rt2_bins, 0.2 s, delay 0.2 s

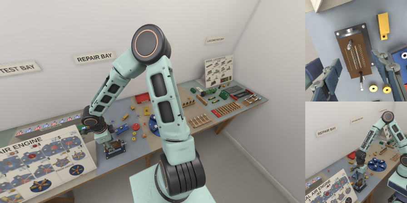R 325 237 94, -1 0 -100, 100 0 -1, 64. Base. Camera -5 104 714, 65 -27 -71, -38 -92 0

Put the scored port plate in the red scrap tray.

0 128 128 127 127 128 128 185 128 128 128
